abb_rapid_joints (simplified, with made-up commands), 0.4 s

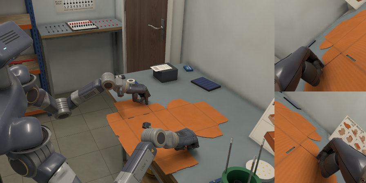R joints 47 62 -69 92 33 -53 29, 651 -191 12, 41 7 -91, 90 16 42, 0, tips 21 44 80, 17 49 125, 6 43 74, -10 40 66, -22 39 60. L joints 40 50 -51 92 29 -60 14, 650 203 11, 41 -8 -91, -90 15 -41, 0, tips 21 -44 81, 17 -48 125, 6 -43 74, -10 -40 66, -22 -38 60. Torso joints 373. Base. Camera 117 -898 727, 36 81 -47, 91 -40 0
T_ROB_R: MoveAbsJ [46.7,61.8,-69.0,92.0,33.3,-53.4,29.4], v10, fine, tool0;
T_ROB_R: g_MoveTo 0.0;
T_ROB_R: Set_thumb [21.1,44.1,80.3];
T_ROB_R: Set_index [17.0,48.6,124.7];
T_ROB_R: Set_middle [6.2,43.3,74.1];
T_ROB_R: Set_ring [-10.0,39.9,65.8];
T_ROB_R: Set_little [-22.2,38.6,60.0];
T_ROB_L: MoveAbsJ [39.9,49.7,-50.6,91.9,29.1,-60.3,14.2], v10, fine, tool0;
T_ROB_L: g_MoveTo 0.0;
T_ROB_L: Set_thumb [21.4,-43.8,80.6];
T_ROB_L: Set_index [17.1,-48.3,124.7];
T_ROB_L: Set_middle [6.4,-43.4,74.5];
T_ROB_L: Set_ring [-10.2,-39.9,66.1];
T_ROB_L: Set_little [-22.1,-38.4,59.7];
Set_torso [372.5];
Set_base [0.0,0.0,0.0];

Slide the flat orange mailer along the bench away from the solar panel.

T_ROB_R: MoveAbsJ [46.7,62.0,-69.0,92.0,33.7,-53.7,29.2], v10, fine, tool0;
T_ROB_R: Set_thumb [21.2,44.2,80.3];
T_ROB_R: Set_index [17.1,45.8,123.8];
T_ROB_R: Set_middle [6.4,43.6,74.7];
T_ROB_R: Set_ring [-10.0,39.9,65.7];
T_ROB_R: Set_little [-22.3,38.6,60.4];
T_ROB_L: MoveAbsJ [40.0,49.7,-50.6,91.9,29.5,-60.7,14.0], v10, fine, tool0;
T_ROB_L: Set_thumb [21.7,-43.8,80.6];
T_ROB_L: Set_index [17.0,-45.4,123.9];
T_ROB_L: Set_middle [6.3,-43.2,74.6];
T_ROB_L: Set_ring [-10.3,-39.9,66.0];
T_ROB_L: Set_little [-22.0,-38.4,59.6];
Set_base [-0.1,0.0,0.0];
